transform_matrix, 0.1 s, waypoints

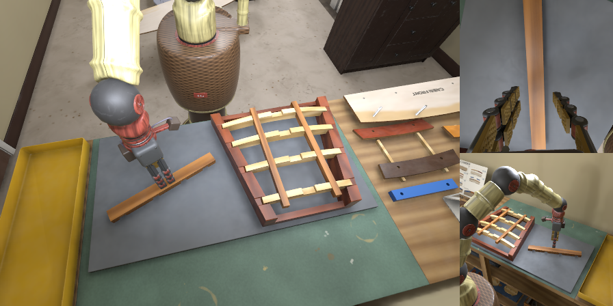R 660 -81 109, 0 1 -100, -84 -54 -1, 56. Base. Camera 942 99 684, -51 2 -86, 4 100 1
matrix: 0.540 -0.842 0.002 0.660 -0.842 -0.540 0.012 -0.081 -0.009 -0.008 -1.000 0.109; gripper: 0.056
base: 0.000 0.000 0.000

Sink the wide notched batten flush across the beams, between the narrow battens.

matrix: 0.542 -0.840 0.003 0.661 -0.840 -0.542 0.009 -0.081 -0.006 -0.007 -1.000 0.097
base: 0.000 -0.001 0.000
